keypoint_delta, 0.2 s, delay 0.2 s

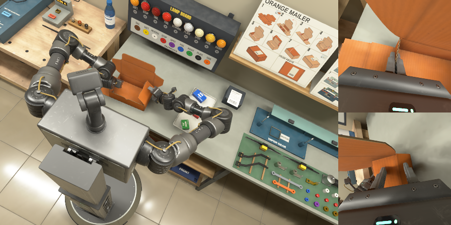R 134 1276 801, -38 64 67, 69 68 -26, 48. L -84 1337 893, 22 78 59, 94 0 -35, 2. Base. Camera 1369, 16 88 46, 98 -18 0

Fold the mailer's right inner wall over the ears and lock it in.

R461501516532545489560519478 L500514498495497505504496502 B500500500
